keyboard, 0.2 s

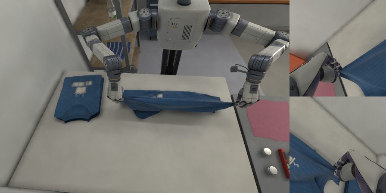R -149 686 430, 2 98 21, -7 21 -97, 1, tips 14 35 125, 22 51 126, 2 52 127, -13 47 122, -28 49 109. L 475 670 385, 1 99 11, 8 -11 99, 0, tips 16 -51 119, 24 -58 126, 4 -56 126, -12 -49 122, -28 -51 109. Base. Camera 1641, -2 84 54, 100 2 0

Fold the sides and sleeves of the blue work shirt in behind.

R> a1 f12 s10 x1 L> a1 f10 s11 k1
